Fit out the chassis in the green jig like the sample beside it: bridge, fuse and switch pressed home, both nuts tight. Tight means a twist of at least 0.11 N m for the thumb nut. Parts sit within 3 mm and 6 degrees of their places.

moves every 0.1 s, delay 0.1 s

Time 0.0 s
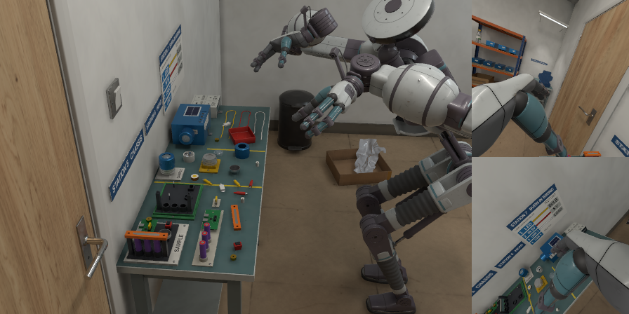C532 R530668684448552432437530572119t521486652i530630654m506630655e563683800 L545650539419554477492528596119t521513652i530370654m506370654e678650512

hold
R500499500 L500498500e502495501
R501494500e501494500 L501494500e506484504
R501488500e502488501 L501489500e509474506
R501483500e504483501 L502484500e509468506
R501479500e505479501 L501479500e507465505
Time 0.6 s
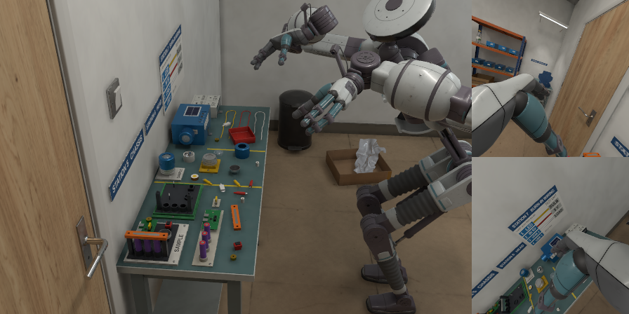C532 R530665684448552432437530571119t521486652i530630654m506630655e563681800 L545647539419554477492528596119t521513652i530370654m506370654e680645514

R500474500e505475501 L501474499e506464505
R500473500e504473501 L500473500e505466505
R500476500500500501500e504477501 L500476500500500501500e504472503
R500479500e504479501 L500479500e503475502
R500481500e504480501 L500481500e502477501
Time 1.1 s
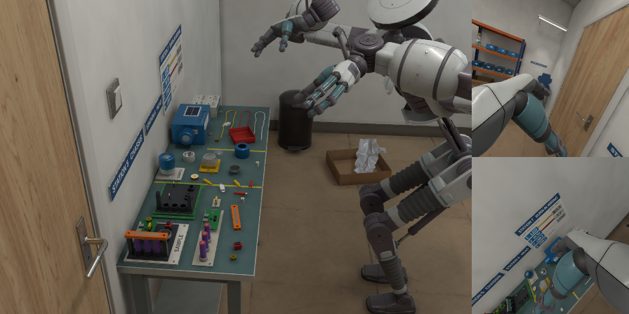C532 R530653684448552432437530572119t521486652i530630654m506630655e565668800 L546636539419554477492528596119t521513652i530370654m506370654e683628516

R500480500e504480501 L500481500e502477501
R500479500e504479500 L500479500e502477501
R500480500e504480501 L500480500e502477500
R500479501e504478501 L501479500e502476500
R500477501e505477501 L500478500e502475500
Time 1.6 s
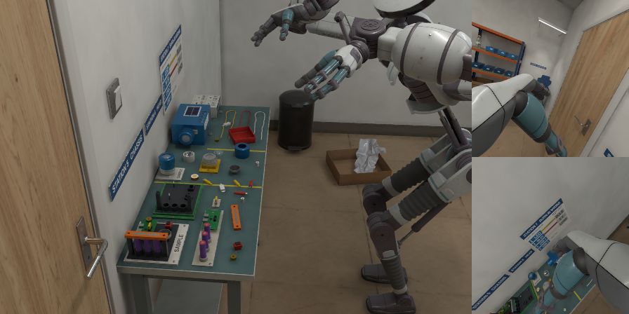C532 R530643683448552432437530571119t521486652i530630654m506630655e567658800 L546625539418553477492528596119t521513652i530370654m506370654e683616517

R501477500e504476501 L500477500e501475500
R501479500e505477501 L500479500e501476500
R500480500e505478501 L501479500e501477499
R500477500e506476501 L501478500e501476499
R500474500e506473501 L501475500e501474499
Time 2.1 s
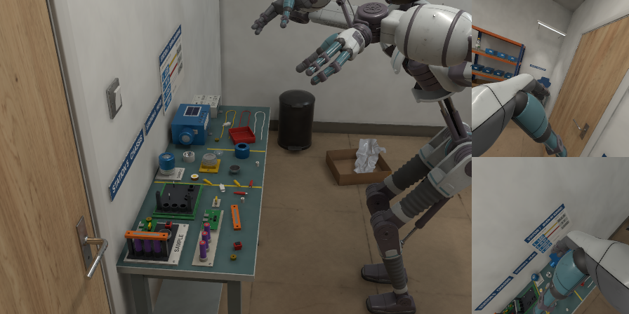C532 R530632684448552432437530572119t521486652i530630654m506630655e570647801 L546614539418553477492528596119t521513652i530370654m506370654e684604517

R501475500e507473501 L500476500e500474499
R501478500e507475501 L500477500e500475499
R500480500e507477502 L500479500e500477498
R500479500e508476502 L500479500e500477498
R500479500e509477502 L500480500e500477498
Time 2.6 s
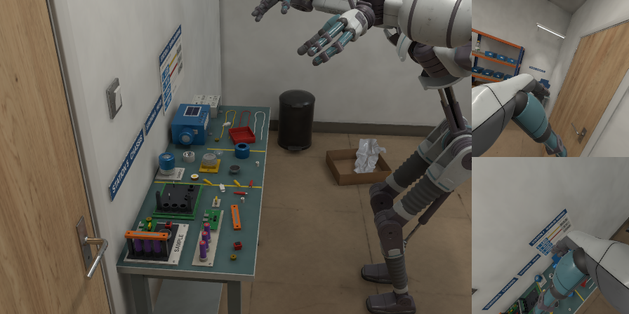C532 R530620684448552432437530572119t521486652i530630654m506630655e573634801 L546602539418553477492528596119t521513652i530370654m506370654e684591516

R500481500e510478502 L500481500e499477497
R500482500e511479502 L500482500e498477496
R499485500e513479503 L499484500e497476495
R498490500e513483503 L498490500e496479496
R498497501500500499500e509491502 L498496500500500499500e496484498
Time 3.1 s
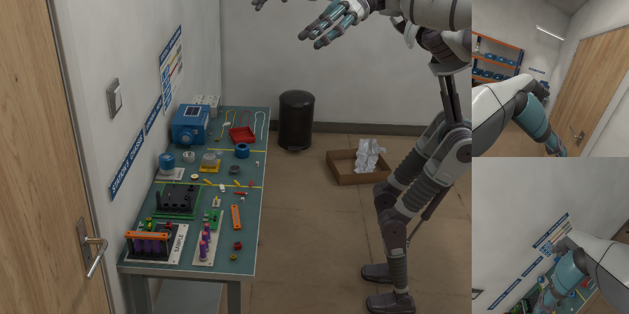C532 R530610683448552432437530572119t521486652i530630654m506630655e578622802 L546592539418553477492528596119t521513652i530370654m506370654e683580515

R498502501 L498501500e497491501
L498501500e499496501
Le501499501
R501497499
hold
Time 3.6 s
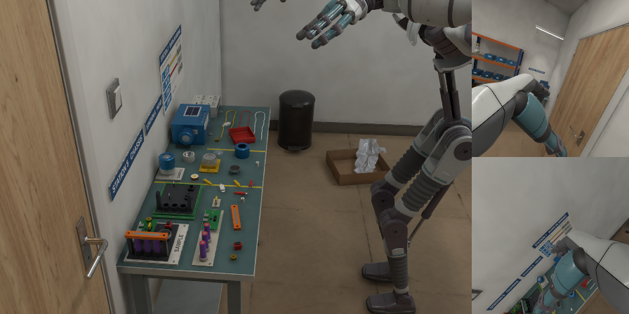C532 R529610684448552432437530571119t521486652i530630654m506630655e581621803 L545593539419554477492528596119t521513652i530370654m506370654e681575514

hold
B500502500
B501507500
B503515500
B504522500
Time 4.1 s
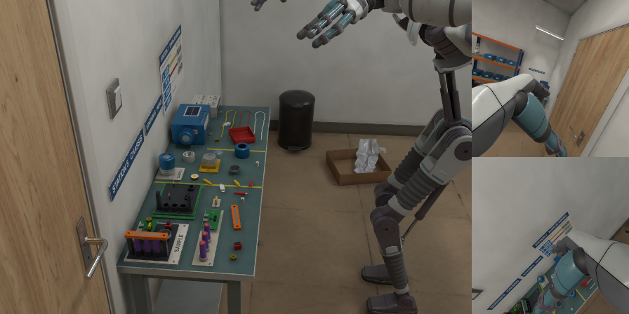C532 R529610683448552432437530571119t521486652i530630654m506630655e580621802 L545592538419554477492529595119t521513652i530370654m506370654e681575513

B505528500
B506532500
R500499498 B507535500
B507537500
B507537500
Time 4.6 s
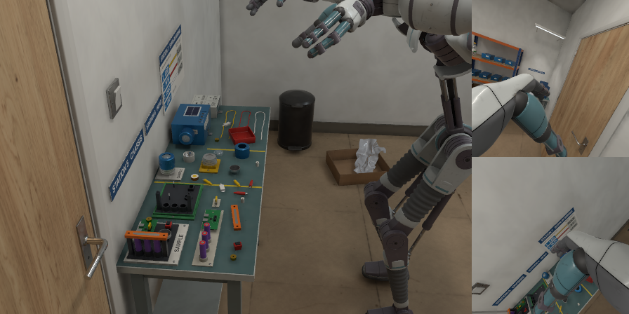C532 R525610667448552432437530571119t521486652i530630654m506630655e576621789 L541592522419554477492528596119t521514652i530370654m506370654e677575500

B507535500
B506532500
B505528500
B504523500
B503516500
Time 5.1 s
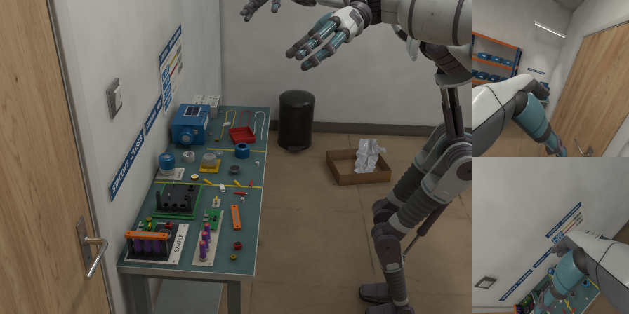C532 R520610650448552432437530572119t521486652i530630654m506630655e571621772 L536593505419554478492528596119t521514652i530370654m506370654e673575483

B501509500
hold
hold
hold
hold
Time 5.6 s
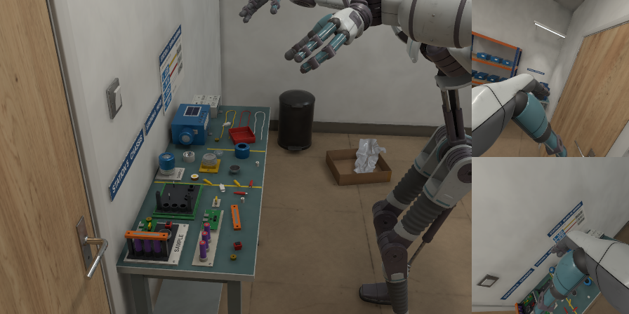C532 R519610648448552432437530571119t521486652i530630654m506630655e570621767 L535592503419554477492528596119t521514652i530370654m506370654e672575479

hold
hold
Lm500501500
Li497500500m500518500
Li494500500m500549485
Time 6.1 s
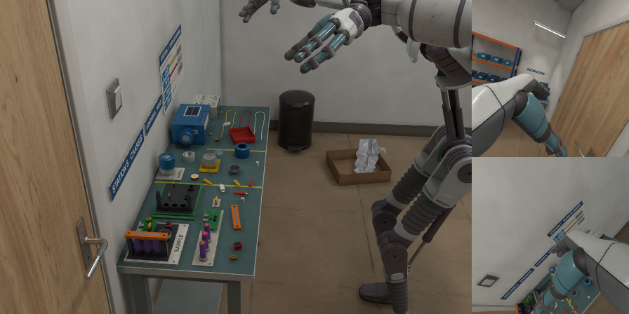C532 R519610648448552432437530571119t521486652i530630654m506630655e570621768 L535592503419554477492528596119t521514652i530370654m506371655e671575479

Li493500499m502566457
Li495500499m503552443
Lm503524457
hold
Lm500501494
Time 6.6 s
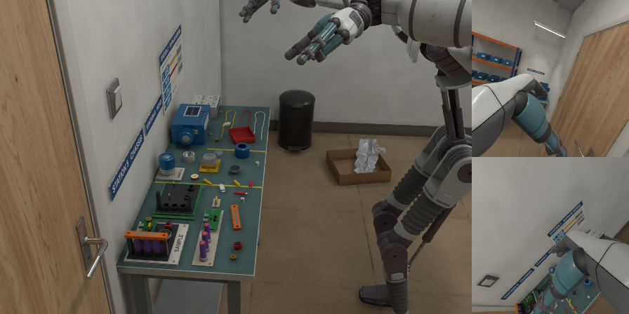C532 R519610648448552432437530571119t521486652i530630654m506630655e570621768 L535592503419554477492528596086t521514652i522371653m509445596e671575479

hold
hold
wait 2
L500501501500503499500t500498500i499509502
L499504502501506497500t500495501i499512502
L498510506502510495500t500492501i500514501
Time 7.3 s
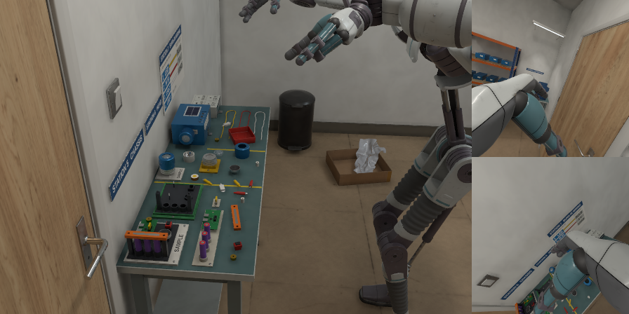C532 R519610648448552432437530571119t521486652i530630654m506630655e570621768 L535593503419555479495529596081t522512652i521376654m508445593e672575479

L497517511502513494500t500491501i500511500
L495524516501516492500t500490500i500510500
L494530519501518491500t500490500i500510498
L492534522501519491500t500489500i501511492
L492537524501519491500t500489500i502510487
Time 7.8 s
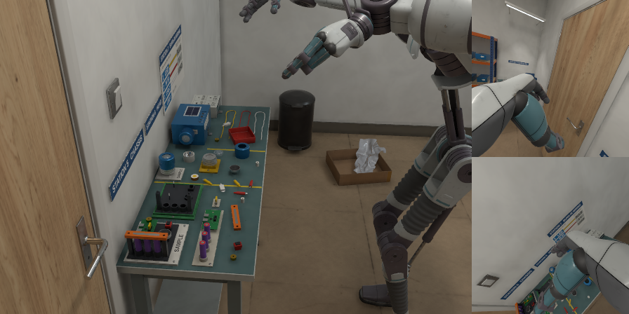C532 R519610648448552432437530571119t521486652i530630654m506630655e570621768 L533604511424565500522525594056t522497653i521396653m508445593e679576479

L492539525500518491500t500490497i503509484
L491540525499518491500t501490490i502509489
L491541526498519491500t502489483i502509495
L490541527498519491500t502491484i501510499
L490542528497518491500t501492490i501506500
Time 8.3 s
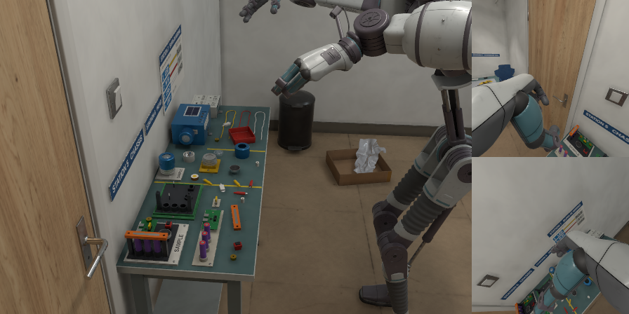C532 R519610648448552432437530571119t521486652i530630654m506630655e570620768 L529624524439576521554521582030t524479640i525412636m508445593e677578478

L490542528497518491500t500491496i500505500
L490543529496519492500t500491499i500503500
L490543529496519492500t500493499
L490544529495518492500t500497500
L490544529494518493500t500498500
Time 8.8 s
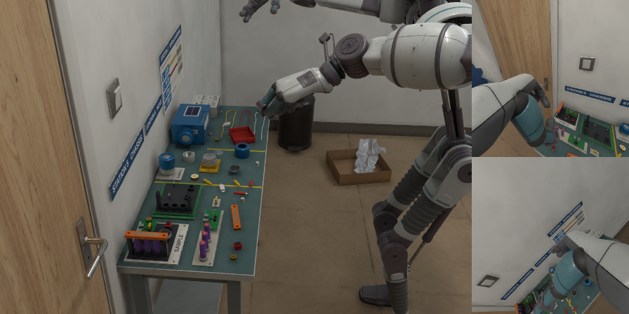C532 R519610648448552432437530572119t521486652i530630654m506630655e570620767 L525646539460586532580515559014t524467633i526419636m508445593e664583475

L490544530494518494500t500498500
L490545530494518494500t500500499i500502499m500500499
L490544530493518494500t501496497i501506497m500500497
L490544530493518495500t500501500i500500499m500501500
L491544530493518495500t500499501i500498501m500500501
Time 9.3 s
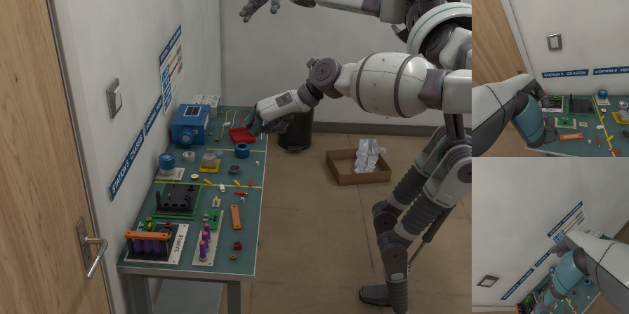C532 R519610648448552432437530572119t521486652i530630654m506630655e570620767 L520669554481593530595510529009t524464632i526423634m508445591e644601470

L491545530492518496500
L492544531491518497500
L492544531491518498500e469568512
L492543530491518498500e470559516
L492543529491518498500
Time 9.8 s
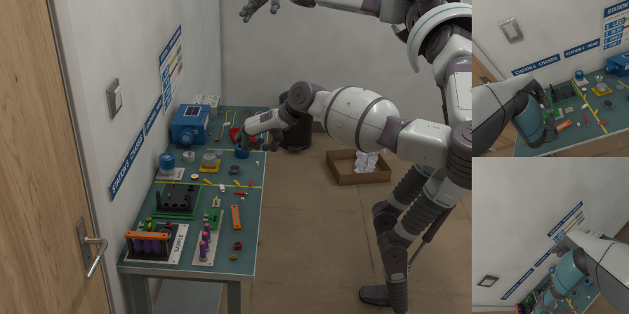C532 R519610648448552432437530572119t521486652i530630654m506630655e570620767 L516692569495598520600506497011t524464633i526420635m508445593e627636472

L492542528491518499500
L494542526491518500500
L495537522491517500500
L496531517492515501500
L498522511494511501500
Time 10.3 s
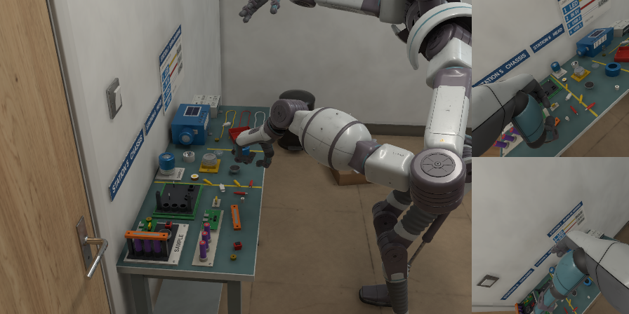C532 R519610648448552432437530572119t521486652i530630654m506630655e570620767 L513712581501600505594501466011t524464633i526420635m508445593e614659482

L499514506496508501500
L500506502
hold
hold
hold
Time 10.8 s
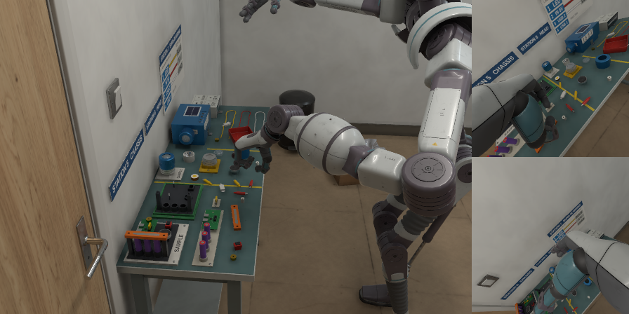C532 R519610648448552432437530571119t521486652i530630654m506630655e570620768 L513717583500600500590500457011t524464633i526420635m508445593e611663485

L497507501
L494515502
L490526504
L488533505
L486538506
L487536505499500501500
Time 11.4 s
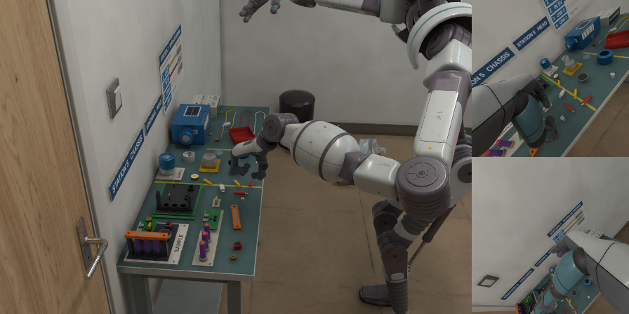C532 R519610648448552432437530571119t521486652i530630654m506630655e570620768 L509727584500600500590500457011t524464633i526420635m508445593e610669488

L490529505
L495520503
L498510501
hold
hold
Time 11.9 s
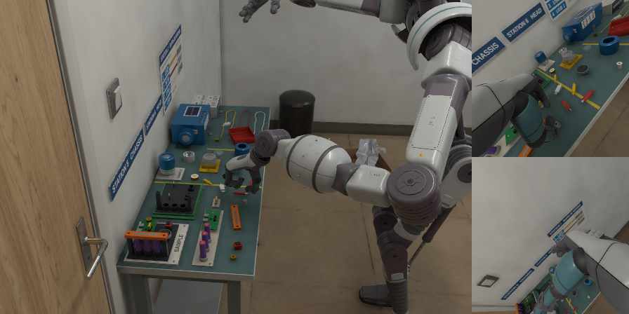C532 R519610648448552432437530571119t521486652i530630654m506630655e570620767 L505739586500600499590500457011t524464633i526420635m508445593e608676493

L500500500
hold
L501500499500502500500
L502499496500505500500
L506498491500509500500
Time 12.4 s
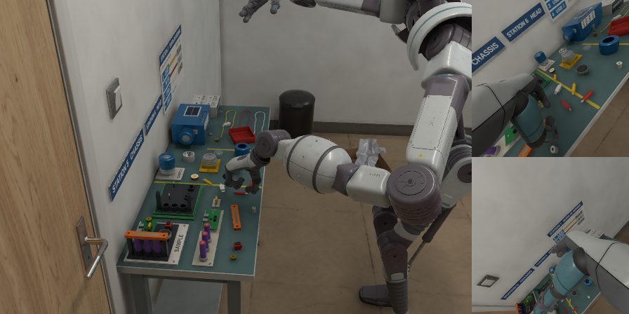C532 R519610648448552432437530571119t521486652i530630654m506630655e570620768 L505740586499600499590500457011t524464633i526420635m508445593e608676492

L510496484500514500500
L511496483500514500500
L507497487500509500500
L504500493500505500500
L503500496500504500500
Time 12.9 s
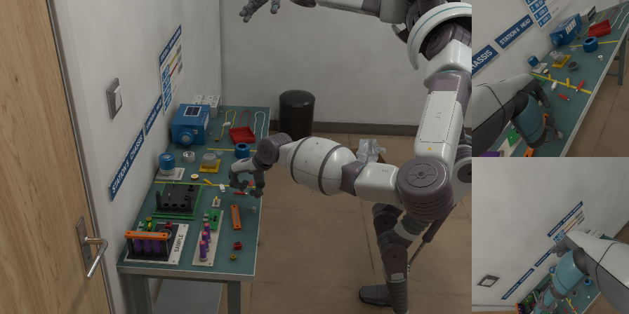C532 R520610648448552432437530571119t521486652i530630654m506630655e570620768 L509738579499600499581500441011t524464633i526420635m508445593e611667487

L502500498500505500500
L502499501500506500500e491480495
L502499501500505500500e485467493
L502499496500504500500e485459492
L504501491500503499500e489461492
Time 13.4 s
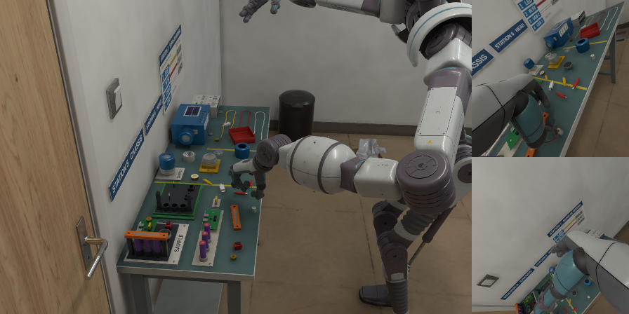C532 R519610648448552432437530571119t521486652i530630654m506630655e570621767 L510738579498600499575500434011t524464633i526420635m508445593e609660484

L503501493501503499500e489465495
L503503499501503499500e486471499
L501502502501504500500e485473501
L501503499500503500500e486473501
L501502494499502500500e488472501
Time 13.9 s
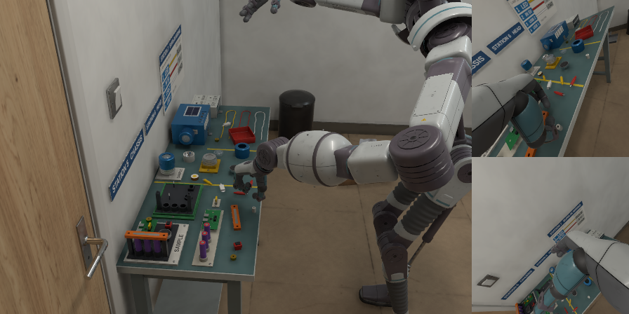C532 R520610648448552432437530571119t521486652i530630654m506630655e570620767 L512739577499600500571501430011t524464633i526420635m508445593e602643483

L501501491e491475501
L501501493e496486500
L501501497e499496500
hold
hold
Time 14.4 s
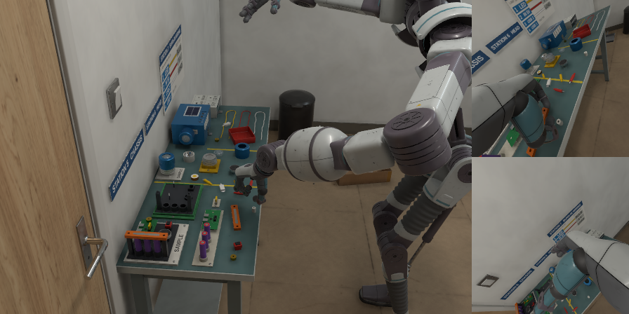C532 R519610648448552432437530571119t521486652i530630654m506630655e570621767 L512740575499600499570500429011t524464633i526420635m508445593e599634483

hold
hold
hold
L500500501
hold
hold
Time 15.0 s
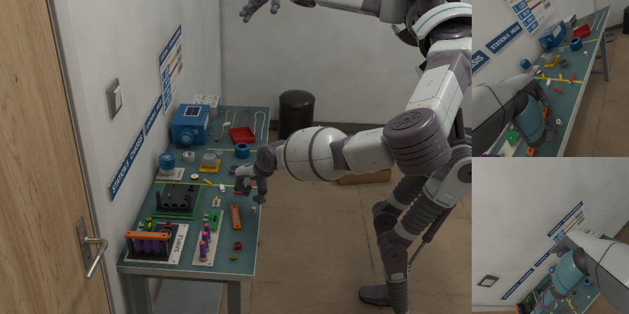C532 R519610648448552432437530571119t521486652i530630654m506630655e570620768 L512740575499600499570500429011t524464633i526420635m508445593e599634483

hold
L502505499
L503511497
L503518496500500499500
L502520496
L501520498
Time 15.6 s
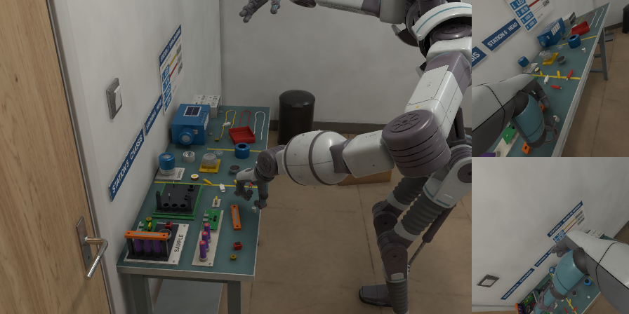C532 R520610648448552432437530571119t521486652i530630654m506630655e570620768 L513745574500600499570500429011t524464633i526420635m508445593e599635483

L501517499
L500512501
L500510500
L500509500
L500508500
